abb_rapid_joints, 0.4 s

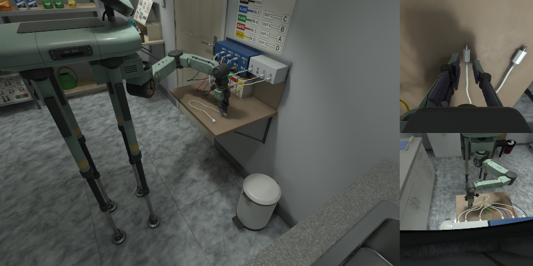R joints -41 93 83 121 -89 -91 -3, 651 -148 836, 14 -3 -99, -97 -22 -13, 24. Torso joints 604. Base. Camera -9 -960 1495, 41 66 -63, 86 -51 2
MoveAbsJ [-40.6,93.4,83.0,120.5,-88.7,-91.2,-2.6], vmax, fine, tool0;
g_MoveTo 24.2;
Set_torso [604.3];
Set_base [0.0,0.0,0.0];

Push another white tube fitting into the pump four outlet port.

MoveAbsJ [-40.5,93.4,85.2,120.3,-87.5,-89.2,-2.5], vmax, fine, tool0;
Set_torso [600.2];
Set_base [0.1,0.0,0.0];
